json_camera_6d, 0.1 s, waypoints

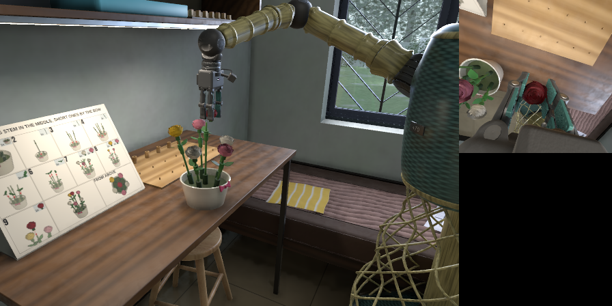R -65 -138 1157, -3 93 36, 48 -30 82, 36. Camera 493, 2 -94 -34
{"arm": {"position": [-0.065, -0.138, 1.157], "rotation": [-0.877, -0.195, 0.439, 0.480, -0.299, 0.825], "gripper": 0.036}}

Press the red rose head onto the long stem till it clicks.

{"arm": {"position": [-0.059, -0.150, 1.078], "rotation": [-0.878, -0.175, 0.446, 0.478, -0.294, 0.827], "gripper": 0.001}}
